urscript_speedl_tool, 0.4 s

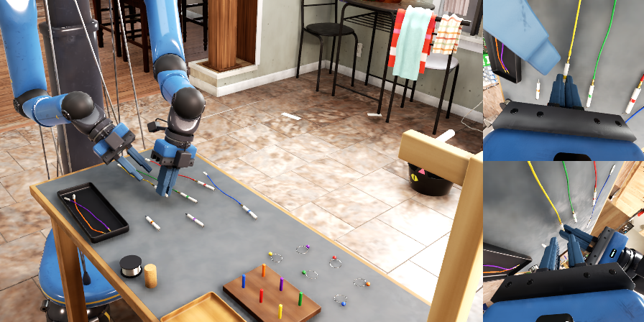R -224 648 1128, 72 63 -30, 67 -50 55, 20. L -170 684 1106, -27 94 -22, 73 35 59, 6. Camera 719, 1 48 88, 100 -3 0

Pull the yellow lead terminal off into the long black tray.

speedl(in_tool([0.000, 0.000, 0.000, 0.00, 0.00, 0.00]), a=5) # right
rq_move(201) # right
speedl(in_tool([0.000, 0.000, 0.000, 0.00, 0.00, 0.00]), a=5) # left
rq_move(255) # left
